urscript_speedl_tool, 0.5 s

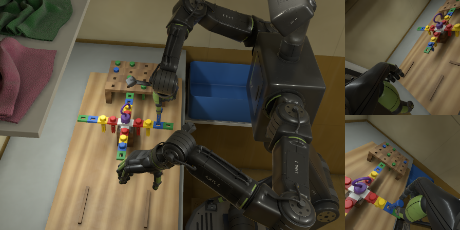R 13 968 1092, -2 100 1, 7 -1 100, 9, tips 15 30 124, 16 61 125, 6 45 62, -10 43 56, -22 42 51. L -27 931 750, 0 100 -2, 89 -1 -46, 66, tips 15 -6 124, 21 -87 125, 4 -87 125, -13 -87 121, -27 -87 110. Base. Camera 1161, 4 67 74, 100 -6 0

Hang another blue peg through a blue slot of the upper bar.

speedl(in_tool([-0.004, 0.003, 0.021, 0.00, 0.00, 0.00]), a=5) # right
rq_move(255) # right
set_thumb([0.000, 0.000, 0.000]) # right
set_index([0.000, 0.000, 0.000]) # right
set_middle([0.000, 0.000, 0.000]) # right
set_ring([0.000, 0.000, 0.000]) # right
set_little([0.000, 0.000, 0.000]) # right
speedl(in_tool([0.000, 0.000, 0.000, 0.00, 0.00, 0.00]), a=5) # left
rq_move(80) # left
set_thumb([0.000, 0.000, 0.000]) # left
set_index([0.000, 0.000, 0.000]) # left
set_middle([0.000, 0.000, 0.000]) # left
set_ring([0.000, 0.000, 0.000]) # left
set_little([0.000, 0.000, 0.000]) # left
set_base([0.000, 0.000, 0.000])
